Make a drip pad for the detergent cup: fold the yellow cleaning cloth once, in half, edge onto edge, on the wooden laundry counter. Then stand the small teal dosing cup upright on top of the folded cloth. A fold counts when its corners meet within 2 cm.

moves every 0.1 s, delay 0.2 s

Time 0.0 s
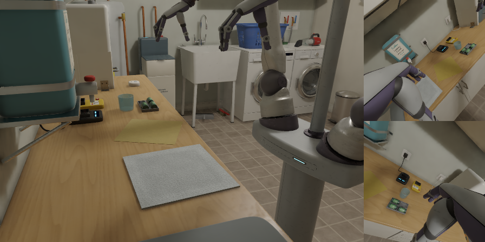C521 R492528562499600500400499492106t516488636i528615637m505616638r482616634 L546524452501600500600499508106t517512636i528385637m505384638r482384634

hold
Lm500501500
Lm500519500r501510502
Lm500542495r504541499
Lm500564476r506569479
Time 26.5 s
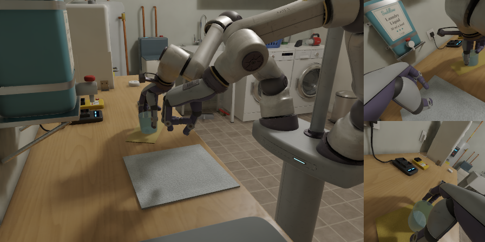C521 R473587477488599493455500589085t517500637i527602638m506602638r489531588 L500570413489598518599512498006t517469637i524429638m505464599r489469588

R504468502
R511465506
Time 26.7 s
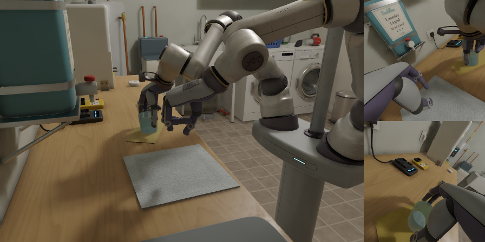C521 R473586477488599493455500589085t517500637i527602638m506602638r489531588 L500570413489598518599512498006t517469637i524429638m506464599r489469588

R517468510
R521471512
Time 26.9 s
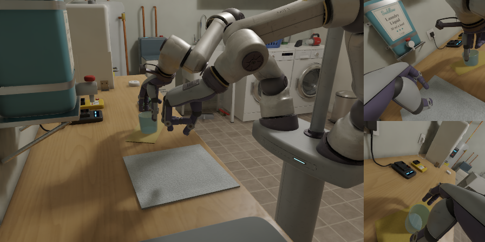C521 R474579478488599493455500589085t517500637i527602638m505602638r489531588 L500570413489598518599512498006t517469637i524429638m506464599r489469588

R521476512
R514486508
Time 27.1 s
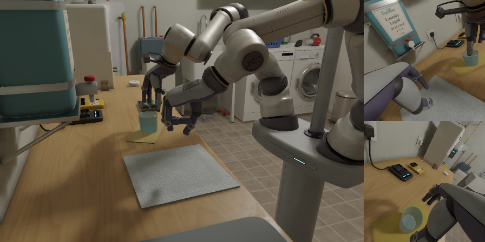C521 R479570480488599493455500589085t517500637i527602638m506602638r489531588 L500570413489598518599512498006t517469637i524429638m506464599r489469588

R504496502
R500500499
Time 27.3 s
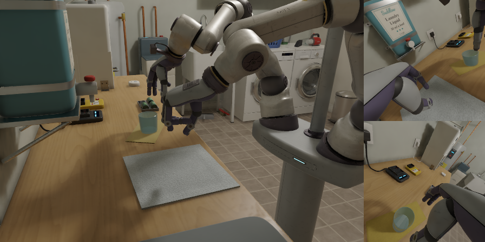C521 R483565483488599493455500589085t517500637i527602638m506602638r489531588 L501570413489598518599512498006t517469637i524429638m505464599r489469588

hold
hold
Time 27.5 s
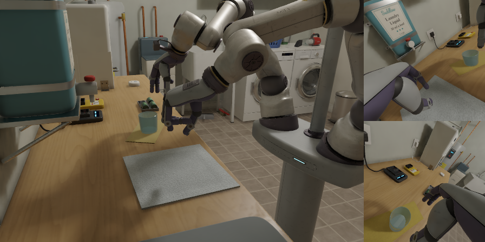C521 R484565483488599493455500589085t517500637i527602638m506602638r489531588 L500570413489598518599512498006t517469637i524429638m506464599r489469588

hold
hold
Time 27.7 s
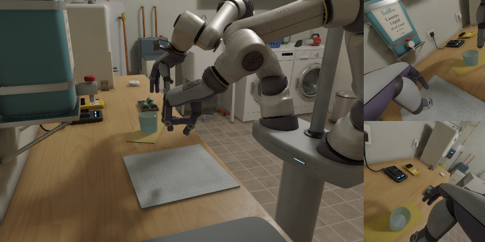C521 R484565483488599493455500589085t517500637i527602638m505602638r489531588 L500570413489598518599512498006t517469637i524429638m506464599r489469588

hold
hold
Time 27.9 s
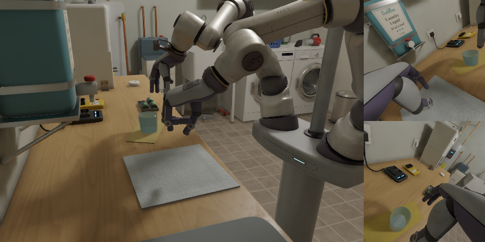C521 R484565483488599493455500589085t517500637i527602638m506602638r489531588 L500570413489598518599512498006t517469637i524429638m506464599r489469588

hold
hold
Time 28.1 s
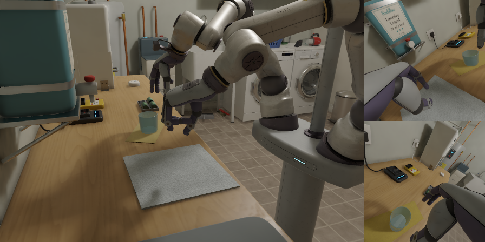C521 R484565483488599493455500589085t517500637i527602638m506602638r489531588 L500570413489598518599512498006t517469637i524429638m506464599r489469588

hold
hold
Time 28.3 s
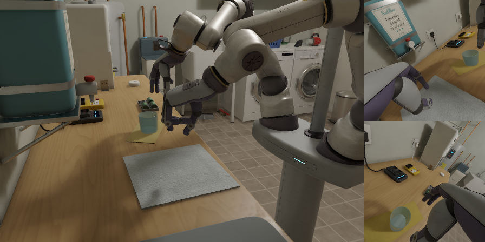C521 R484565483488599493455500589085t517500637i527602638m506602638r489531588 L500570413489598518599512498006t517469637i524429638m505464599r489469588

done
